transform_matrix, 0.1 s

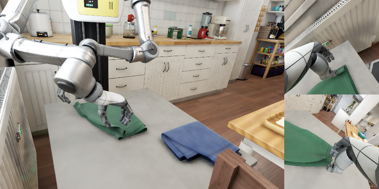R 602 -113 65, -1 11 -99, 1 99 11, 38, tips 14 23 134, 25 78 135, 6 78 135, -11 78 131. L 339 -208 66, -1 11 -99, -14 98 11, 38, tips 14 -24 134, 25 -78 135, 7 -78 135, -11 -78 131. Base. Camera 1076 -316 414, -76 50 -41, 52 85 7
right matrix: -1.000 0.006 -0.009 0.602 0.005 0.994 0.112 -0.113 0.010 0.112 -0.994 0.065; gripper: 0.038; thumb: 0.014 0.023 0.134; index: 0.025 0.078 0.135; middle: 0.006 0.078 0.135; ring: -0.011 0.078 0.131
left matrix: -0.990 -0.142 -0.008 0.339 -0.142 0.983 0.114 -0.208 -0.009 0.114 -0.993 0.066; gripper: 0.038; thumb: 0.014 -0.024 0.134; index: 0.025 -0.078 0.135; middle: 0.007 -0.078 0.135; ring: -0.011 -0.078 0.131
base: 0.000 0.000 0.000

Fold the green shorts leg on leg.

right matrix: -1.000 0.031 -0.002 0.601 0.031 0.999 0.034 -0.112 0.003 0.034 -0.999 0.078; index: 0.024 0.078 0.135
left matrix: -0.987 -0.160 -0.003 0.340 -0.160 0.986 0.036 -0.205 -0.002 0.036 -0.999 0.077; thumb: 0.015 -0.024 0.134
